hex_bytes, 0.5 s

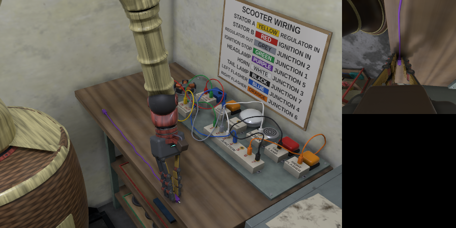R 9 782 743, 11 94 -33, 82 10 56, 17. Base. Camera 806, 0 56 83, 100 0 0

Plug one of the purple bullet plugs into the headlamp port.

7FA7F77F77F87FC818FFC800800800
